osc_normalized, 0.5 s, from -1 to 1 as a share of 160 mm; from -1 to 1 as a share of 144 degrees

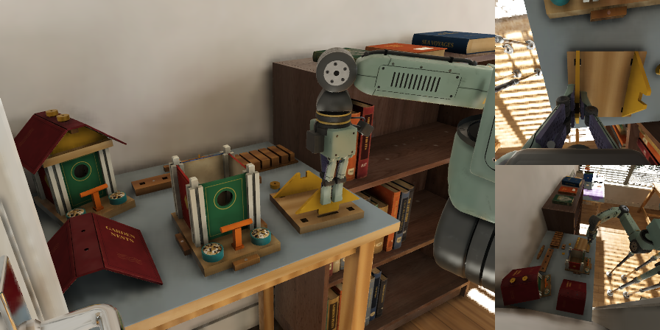R 592 -77 67, 0 0 -100, 99 -12 0, 5. Base. Camera 77 354 432, 82 -40 -41, -45 -89 -4

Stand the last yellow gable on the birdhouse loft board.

[-0.005, -0.003, -0.042, 0.000, 0.000, 0.003, 1.00, 0.000, 0.000, 0.000]
